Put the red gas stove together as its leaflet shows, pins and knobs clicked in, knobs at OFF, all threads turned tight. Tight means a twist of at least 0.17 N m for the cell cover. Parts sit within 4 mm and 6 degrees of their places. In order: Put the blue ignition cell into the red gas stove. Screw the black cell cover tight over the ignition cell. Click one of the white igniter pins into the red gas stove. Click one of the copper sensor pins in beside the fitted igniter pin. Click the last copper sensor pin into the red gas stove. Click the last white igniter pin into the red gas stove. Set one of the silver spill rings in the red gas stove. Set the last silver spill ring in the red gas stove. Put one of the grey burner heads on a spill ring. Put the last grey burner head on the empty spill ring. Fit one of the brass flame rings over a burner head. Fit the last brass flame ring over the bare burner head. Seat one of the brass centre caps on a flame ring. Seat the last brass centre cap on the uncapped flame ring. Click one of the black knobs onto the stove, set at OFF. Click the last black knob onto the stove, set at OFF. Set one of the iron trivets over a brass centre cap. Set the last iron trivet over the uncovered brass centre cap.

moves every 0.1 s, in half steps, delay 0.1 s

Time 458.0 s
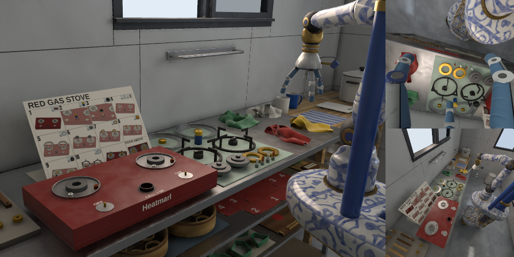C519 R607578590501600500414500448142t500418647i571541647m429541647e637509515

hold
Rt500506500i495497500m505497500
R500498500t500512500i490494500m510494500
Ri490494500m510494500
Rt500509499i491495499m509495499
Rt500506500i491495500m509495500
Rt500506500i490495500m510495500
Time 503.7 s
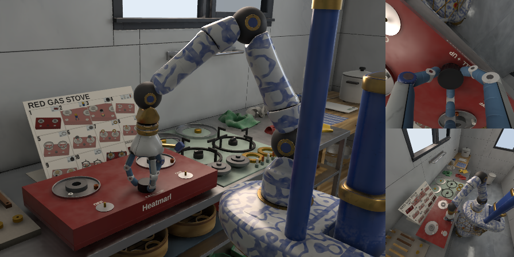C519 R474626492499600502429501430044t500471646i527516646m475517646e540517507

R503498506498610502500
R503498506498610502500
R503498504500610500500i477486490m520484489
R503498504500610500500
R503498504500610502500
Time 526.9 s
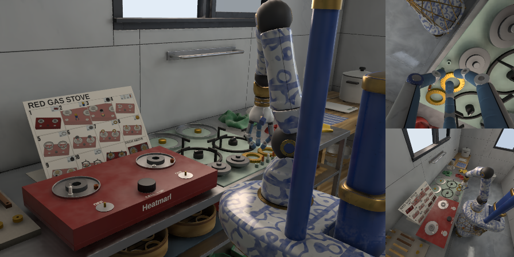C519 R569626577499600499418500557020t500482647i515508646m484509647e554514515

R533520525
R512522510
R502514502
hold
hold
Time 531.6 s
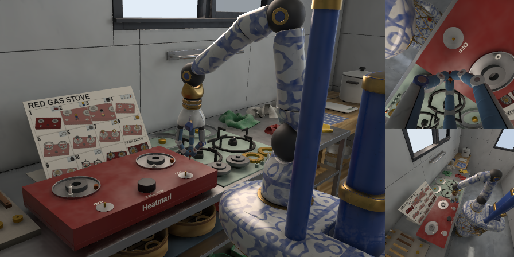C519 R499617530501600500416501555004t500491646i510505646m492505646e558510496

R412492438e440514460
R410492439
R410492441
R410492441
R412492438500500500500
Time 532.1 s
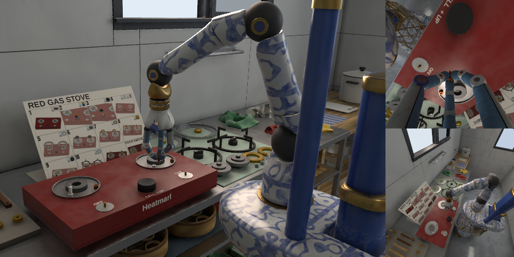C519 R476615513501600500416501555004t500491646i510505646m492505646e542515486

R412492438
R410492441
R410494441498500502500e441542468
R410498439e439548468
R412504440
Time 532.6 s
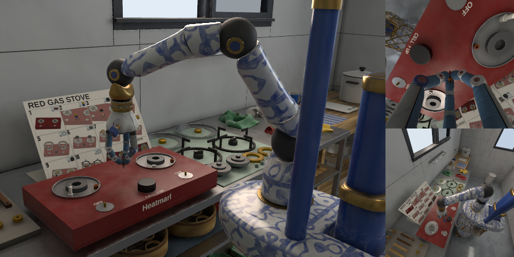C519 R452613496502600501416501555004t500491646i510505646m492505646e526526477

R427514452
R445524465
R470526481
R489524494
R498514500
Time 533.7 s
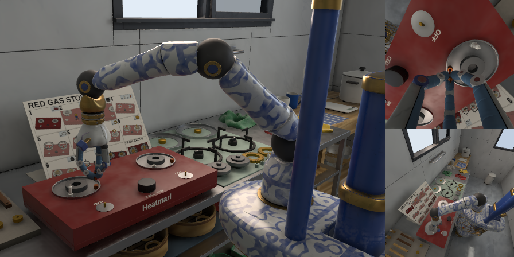C519 R439619488500600500416500555004t500491646i510505646m492505646e516535474

R500508500500500502500
R500510500
R500510500
R500510502
R502510502
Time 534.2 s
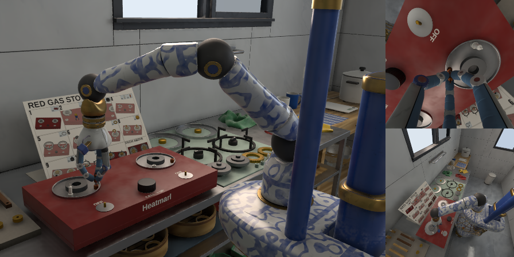C519 R439622488499600500416499555004t500491646i510505646m492505646e516536474

R502512500
R500510500
R500510500
R500500500
hold
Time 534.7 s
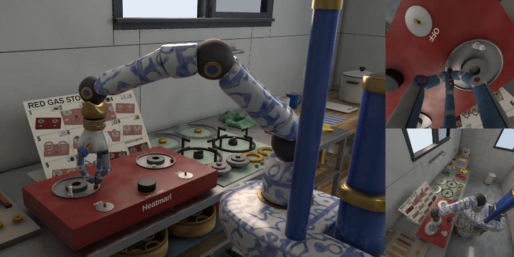C519 R439623488499600500416499555004t500491646i510505646m492505646e516536474

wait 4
Rt500510495i484492490m516493491
Rt500518489i474486480m525487481
R500504500t500524484i468483472m531484473
R500510500
R500518500m531484473
R500524500
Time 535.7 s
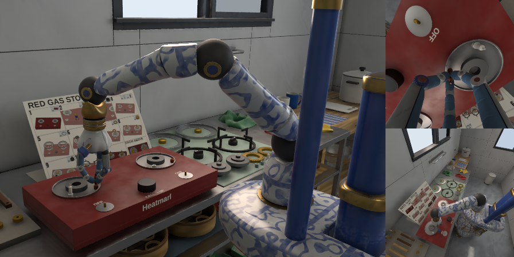C519 R439623488499600500416499555002t500492645i509505645m493504646e516536474

R500522500502500500500
R500524500
R500524500i470483474m530482473
hold
R500516500
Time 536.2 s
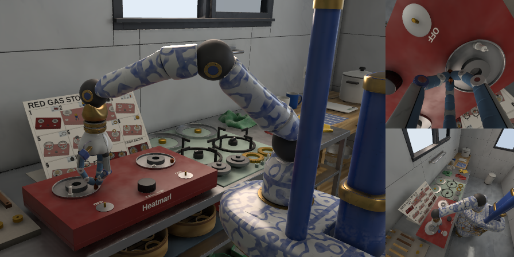C519 R440625488499600501416498555001t500492645i510505645m493503645e516536473

R498506502m530488475
R499496504i470483475
R499492504
R499490504i471484476
Ri474489478
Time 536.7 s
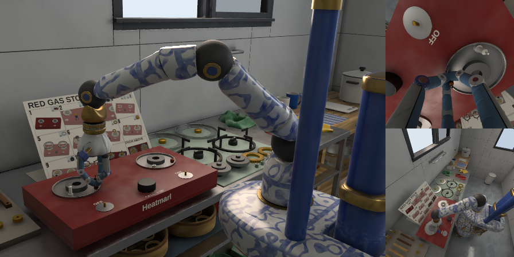C519 R440625487500600501416499555000t500494644i506499643m492497644e516536473

hold
Rt500500502i500504504m504505503
Rt500493502i506507504m495507503
Rt500490501i509509503m491509502
R499498504i508509501m493508500
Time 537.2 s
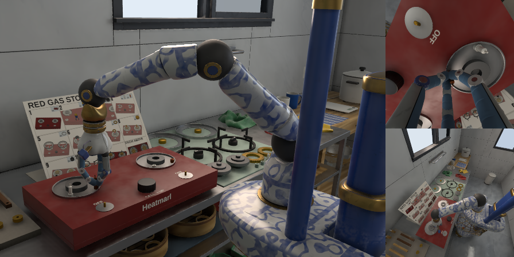C519 R440624487499600501416499555005t500489647i510502646m489500647e516536474

R500496502i506508500m496508500
Ri503503500m499505500
R500498500i500501500m500503500
R500496500i499499500
R500484500
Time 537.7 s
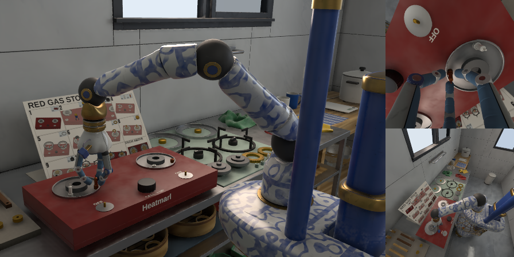C519 R439623488499600501416499555021t500482646i516510647m484509647e516536474

R502470502
R512456508
R526446518
R551454538
R577470555500502500500
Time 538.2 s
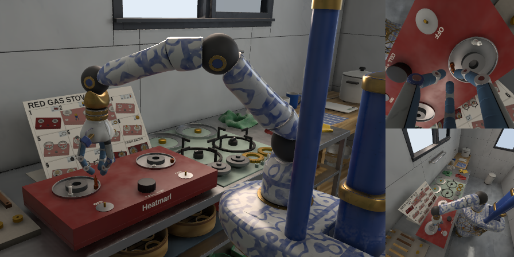C519 R443613491499600501416498555020t500482646i516509647m484509647e523529477

R588486562
R591498565500504498500e561456526
R591506565e557464524
R591510565500504498500
R591510565
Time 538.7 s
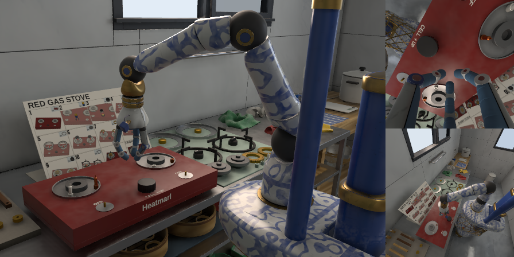C519 R467611508499600501418499557020t500482646i516509647m484509647e541517485

R589510565500504498500
R589510565
R589510565500504498500
R588510564
R588510564
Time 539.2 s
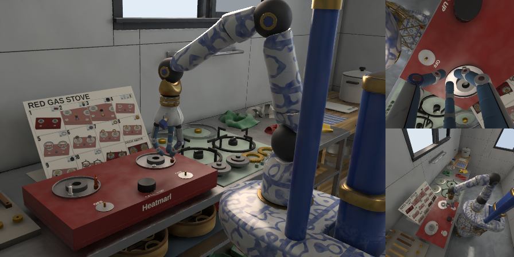C519 R491614526499600499420499560020t500482646i516509647m484509647e556511495

R591510565502504498500
R589510565
R589510565500504500500
R589510565500504500500
R589510565
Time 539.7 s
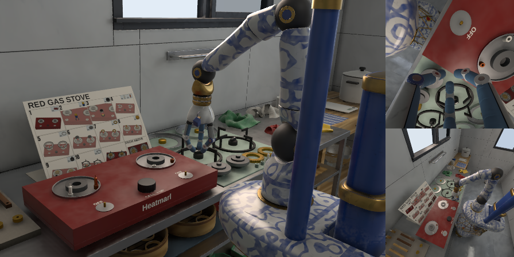C519 R515617543498600499421499562020t500482646i516509647m484509647e571509502

R589510565502504498500
R589510567
R591510569502504498500
R590510569502504498500
R590510569502504498500e419506504
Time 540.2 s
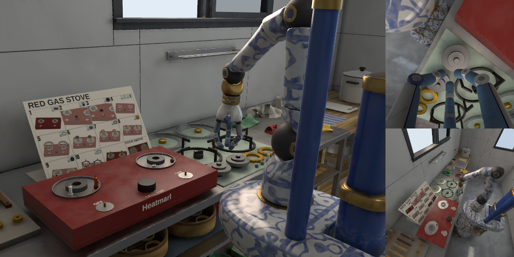C519 R540620560498600498423499564020t500482646i516509647m484509647e570509504

R591510569501504496500e404514517
R591510569e418520541
R593512569502504498500e440524561
R593512567502504498500e458526572
R591512565502504498500e474530580
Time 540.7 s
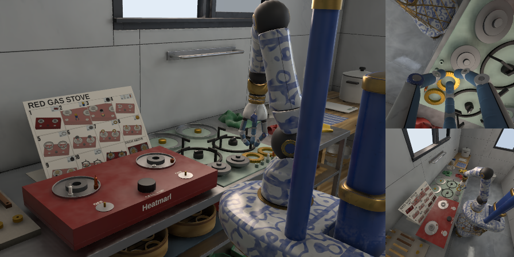C519 R564623578498600498425500567020t500482646i516509647m484509647e551515517

R586514564
R575518556502502498500
R558520540502502498500
R532522521
R512522508
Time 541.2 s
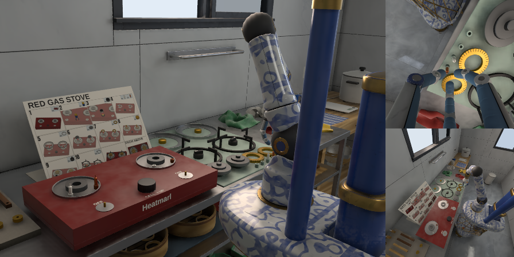C519 R583628593499600498427500568020t500482646i516509647m484509647e551522535

R502514502
hold
hold
hold
R498512500
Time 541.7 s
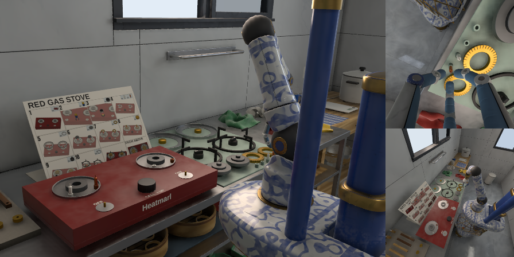C519 R584631593499600499427500568020t500482646i516509647m484509647e551523536

R496524499498502500500
R498530498
R500530500
R500524500
R500514500
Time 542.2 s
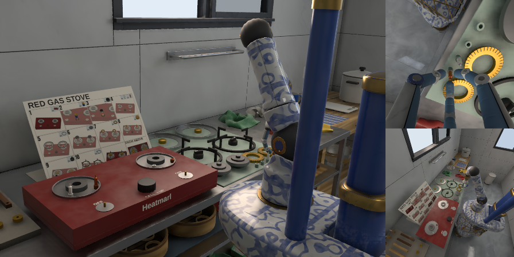C519 R584638593499600498427500569020t500482646i516509647m484509647e550526540

R500506500
hold
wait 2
Rt500504500i496497500m505497500
hold
R500500502t500504500i495497500
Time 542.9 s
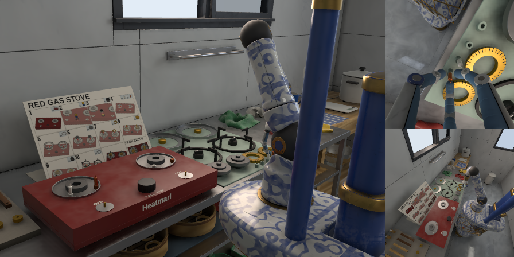C519 R583639593499600498427500569019t500483646i515509647m485509647e550526540

Rt500504500i495497500m505497500
Rt500504500i495497500m505497500
Rt500504500i495497500m505497500
Rt500501500i498499499m502499499
Rt500504498i493496496m506496496
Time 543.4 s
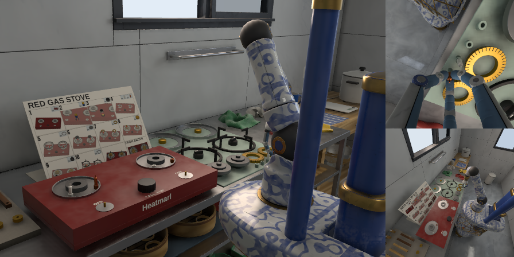C519 R583639593499600498427500569006t500489647i510505648m491506648e550526541

Rt500507496i489494493m511494493
Rt500510494i487493491m513492491
R500492500t500509495i487493492
R500480500e494494489
R495464497m512493493
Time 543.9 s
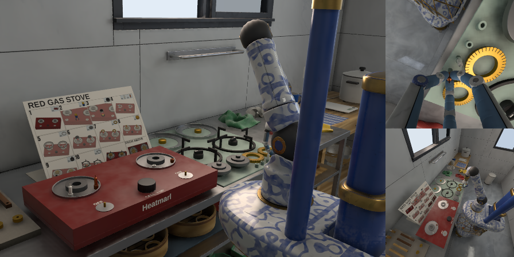C519 R584638593499600498427500569004t500489646i508504646m492505646e550526540

R484450493
R469442483
R444444469
R424454459
R415468454500500500500e500472421
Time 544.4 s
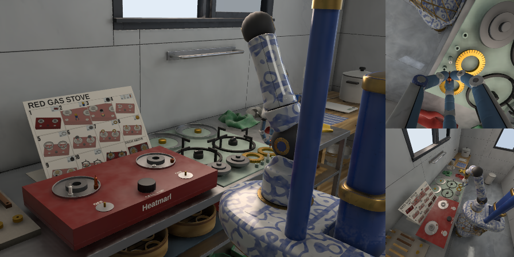C519 R574624588499600498427500569004t500490646i508504646m491505646e550517523

R413482455e502478431
R410490451e510482439
R410492451e515484445
R412492451500498500500e516488452
R410494451
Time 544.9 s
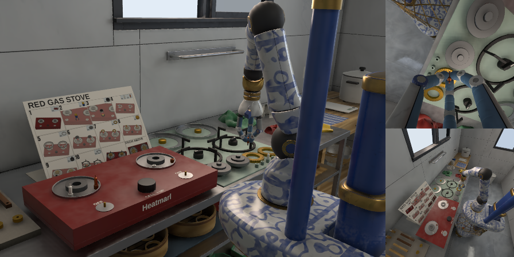C519 R551620575500600499427501569004t500490646i508504646m491505646e552512506

R410494451
R410494451
R412494451500500502500
R410492451e489502473
R412492451
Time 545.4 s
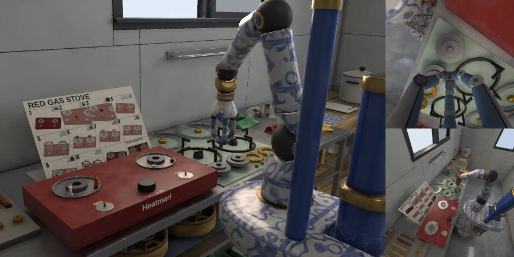C519 R527618562501600500427501569004t500490646i508504646m491505646e553512498

R410494451
R412494453
R410496453
R410498451
R417500456e454520470
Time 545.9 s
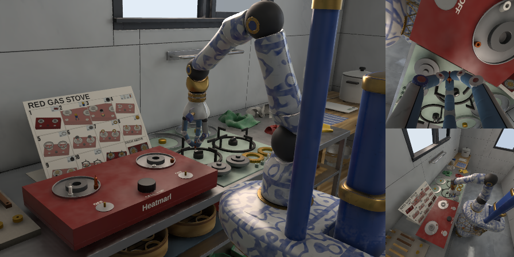C519 R503617548501600500427501569004t500490646i508504646m491505646e544515491

R431504464
R451510474
R478516488
R493514497
R498506500500500500500
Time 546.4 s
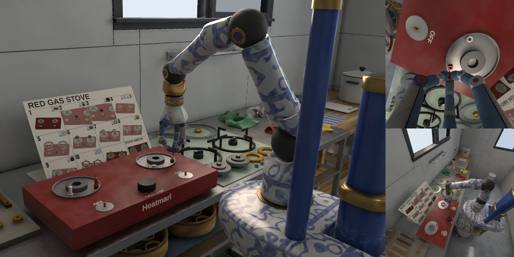C519 R489619540501600500427501569004t500490646i508504646m491505646e536519487

hold
hold
R502500500
R500502500498500500500
R500506498
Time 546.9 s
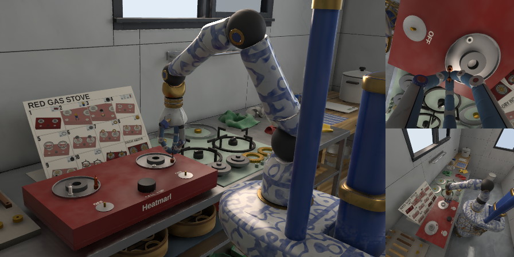C519 R489620540501600499427501568004t500490646i508504646m491505646e535519487

R497508496498500500500
R500510498498500500500i489493493m512494493
R500510500
R500510500
R500510500
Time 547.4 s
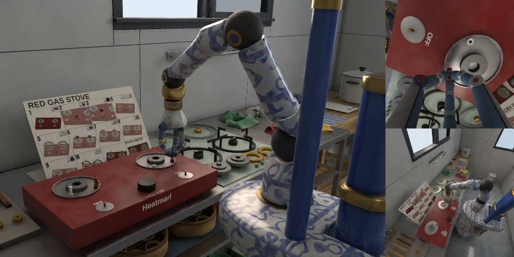C519 R489622540501600498427502568004t500490646i508504646m492505646e534520487

R500510500
R500500500
hold
hold
hold
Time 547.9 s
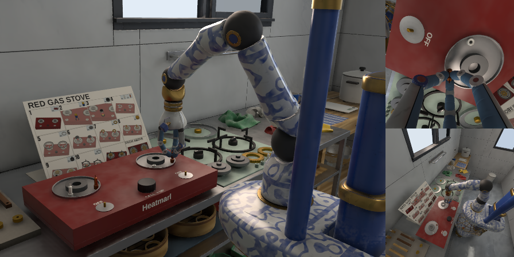C519 R489623540501600498427502568004t500490646i509504646m492505646e534520487

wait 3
Rt500515491i480489486m520489486
R500504500t500523485i471484476m529483476
R500510500t500525483i469483473m531482473
R500516500
R502522500
R502522500
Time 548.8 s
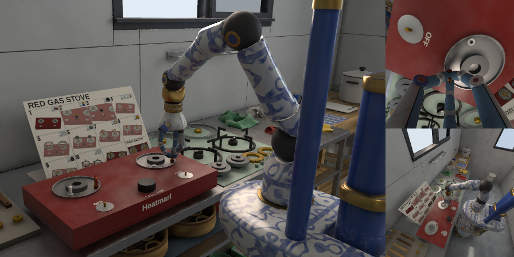C519 R489624540501600498427502568002t500491645i508504645m493505646e533520487

R500522500m530482473
R500522500
hold
R500512500
R500506500
R500500500
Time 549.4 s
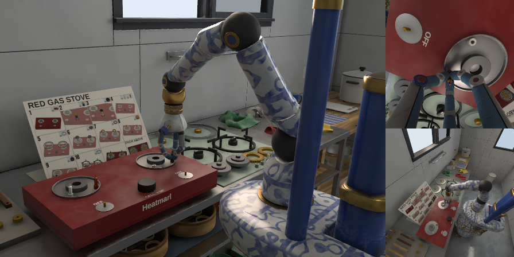C519 R489625540501600498427502568002t500491645i509504645m493504645e533520488

R500494498
hold
hold
R500494500t500518489i475486481m524486482
R500492500t500506497i491495495m509495495
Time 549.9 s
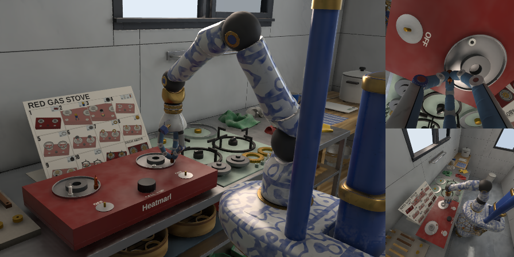C519 R489625540501600498427502568002t500491645i509504646m493504645e533520488

Rt500499500i501500500m499500500
R502492500t500499500i501501500m499500500
Rt500499499i501501499m499501499
R500494500t500498499i501501499m499501499
R500486500t500495500i504503499m496503499
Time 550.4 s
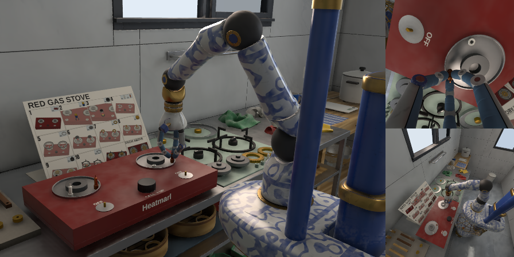C519 R489623540501600498427502568008t500488645i511506646m490506646e534520488

R504474501t500494501i505503500m494503500
R516458507t500496502i504503501
R531452515t500498501
R556460529m499501501
R580474541e557478522
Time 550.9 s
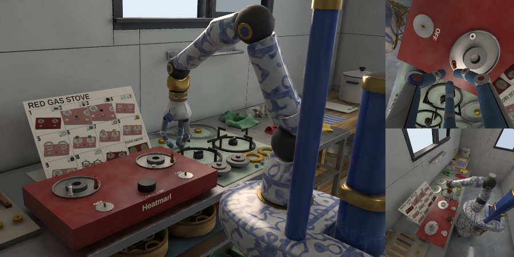C519 R496613543501600498427501568020t500483647i516509647m485509646e544515490

R592492547
R592506547
R592512549
R592516549500500500500
R592518549
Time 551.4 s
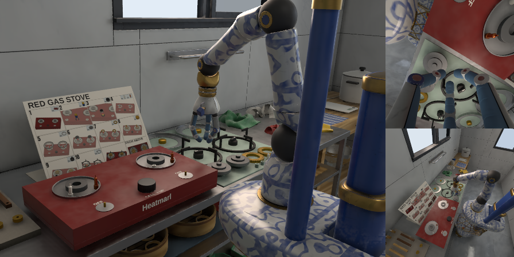C519 R521614557500600498427501568020t500482646i516509647m485509647e558511498

R592518547e507498515
R592518547e492502514
R590518549e481504518
R592518549e472508525
R592518549e467510534
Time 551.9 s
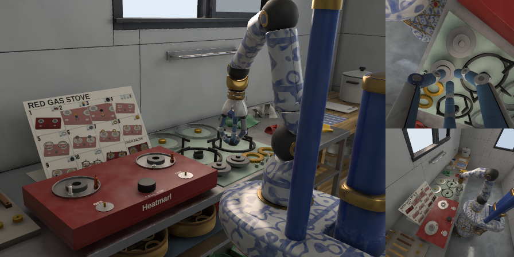C519 R545619569499600497427501568020t500482646i516509647m485509647e557511504

R592518549e467514544
R592520549502500500500e471516554
R592520549e478520561
R592522547502500498500e486522568
R576524539e493522562
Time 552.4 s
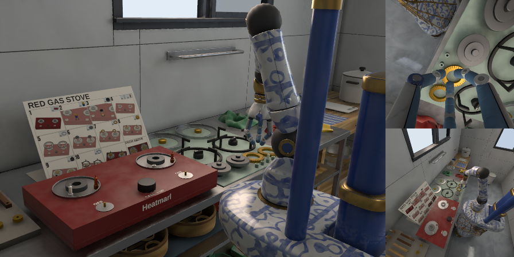C519 R570624583498600498427500568020t500482646i516509647m485509647e550516520

R558524528e497520553
R533524514e496516535
R511522504
R502514500
hold
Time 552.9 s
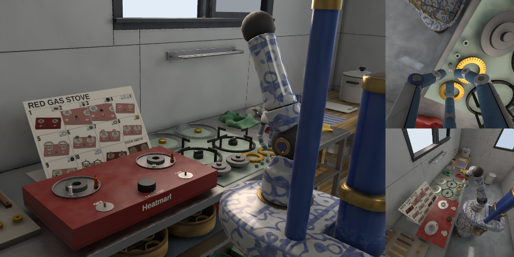C519 R578630587498600498427500568020t500482646i516509647m485509647e549520529

hold
hold
R498510500
R498522500
R498530500
R500532500
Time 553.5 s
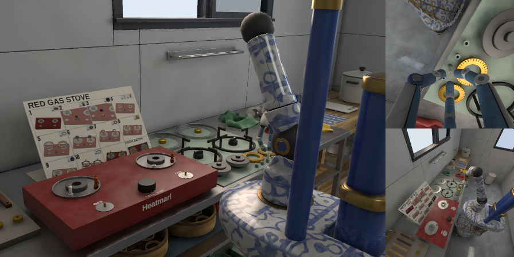C519 R577634587499600498427500568020t500482646i516509647m485509647e548521531

R500526500
R500516500
hold
hold
hold
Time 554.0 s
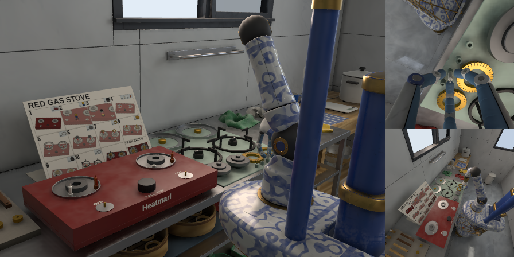C519 R577639587498600499427500568020t500482646i516509647m485509647e548523534

R500500500t500505500i495497500m504497500
hold
Rt500505500i495497500m504497500
R500500502t500505500i495497500m505497500
Rt500505500i495497500m505498500
R500500500t500505500i495497500m505497500
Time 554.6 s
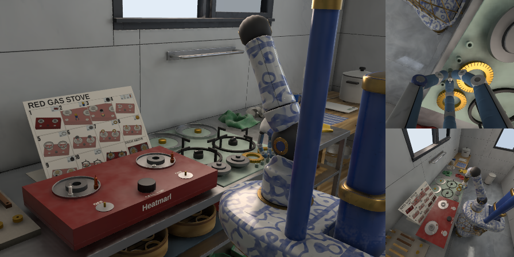C519 R577639587498600499427500568007t500489647i510506647m489506647e548523534

Rt500502499i496498498m503498498
Rt500505497i491495494m507496495
Rt500509495i487493491m512493492
Rt500510494i487493491m513493492
R500492500
